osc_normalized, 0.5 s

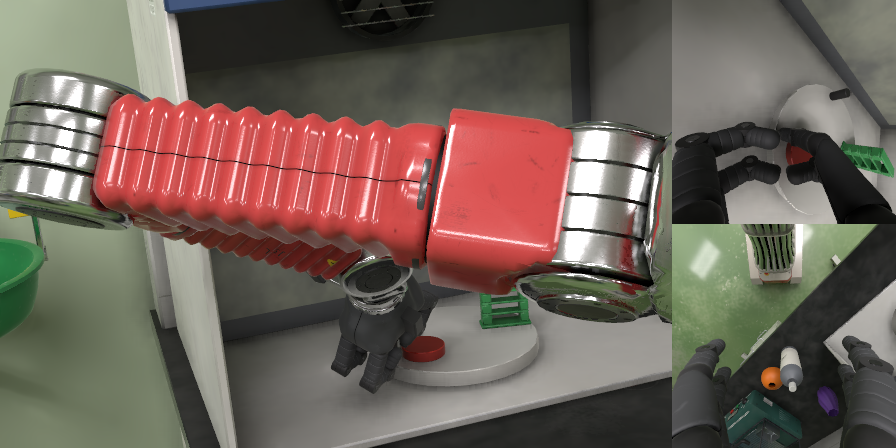R 466 67 277, 0 0 -100, 0 100 0, 126, tips 18 -74 147, 18 74 147, -18 74 147, -18 -74 147. L 384 580 32, 61 28 -74, 79 -28 55, 0, tips 0 0 147, 18 -11 108, -18 -11 109, -18 11 109. Camera -535 88 485, 83 49 -27, 48 -87 -10

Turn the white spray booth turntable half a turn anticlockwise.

[0.000, 0.000, 0.000, 0.000, 0.000, 0.000, -1.00, 0.000, 0.000, 0.000, 0.000, 0.000, 0.000, 0.000, 0.000, 0.000, 0.000, 0.000, 0.000, -0.060, -0.229, -0.002, -0.119, 0.064, -0.149, 1.00, 0.000, 0.000, 0.000, 0.000, 0.000, 0.000, 0.000, 0.000, 0.000, 0.000, 0.000, 0.000]
